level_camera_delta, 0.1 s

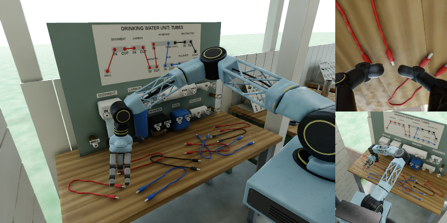R -237 587 725, -12 99 -2, 17 0 -98, 26, tips 0 -26 158, 30 125 157, 0 23 160, -30 125 157. Base. Camera 636, -1 39 92, 100 3 0

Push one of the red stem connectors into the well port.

R507527504500505500501t500500500i500500500m500500500r500500500 B500500500
